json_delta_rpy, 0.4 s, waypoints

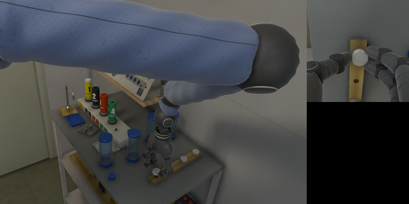R 606 -499 54, 2 2 -100, 46 89 2, 23, tips 0 -22 176, 15 24 178, -15 23 177. Base. Camera -124 -708 814, 81 28 -51, 37 -92 8

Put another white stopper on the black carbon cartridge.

{"arm": {"position": {"x": 11.0, "y": 26.0, "z": 80.0}, "rotation": {"roll": 0.0, "pitch": 0.1, "yaw": 0.0}, "grip": 0.05, "thumb": {"thumb_x": 0.0, "thumb_y": 7.3, "thumb_z": -2.0}, "index": {"index_x": 0.0, "index_y": -7.5, "index_z": -2.1}, "middle": {"middle_x": 0.0, "middle_y": -5.4, "middle_z": -1.1}}}
